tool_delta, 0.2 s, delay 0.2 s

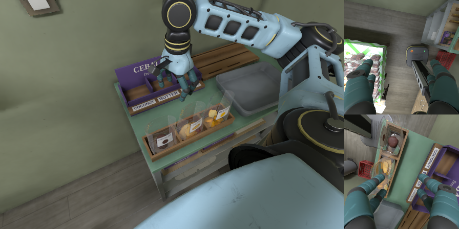R 12 353 354, -1 100 1, -73 -1 68, 67, tips 19 -42 131, 19 42 131, -19 42 131, -19 -42 131. L -421 201 -37, 0 100 0, 81 0 59, 112, tips 19 66 131, 19 -66 131, -19 -66 131, -19 66 131. Base. Head -36 54. Camera 1421, 0 81 58, 100 0 0

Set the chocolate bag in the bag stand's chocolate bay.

R591475508501500534501t500500500i500501500m500500500r500500500 L500500500500500500500 B500500500
